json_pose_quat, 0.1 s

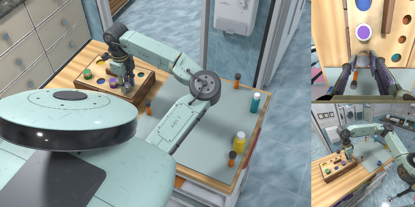R 605 245 97, 0 0 -100, 100 1 0, 34. Base. Camera -87 -342 997, 55 36 -75, 48 -88 -8
{"arm": {"position": [0.605, 0.245, 0.097], "rotation": [0.002, -0.702, -0.712, -0.001], "gripper": 0.034}, "base": [0.000, 0.000, 0.000]}

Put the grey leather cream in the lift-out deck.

{"arm": {"position": [0.605, 0.245, 0.095], "gripper": 0.000}}
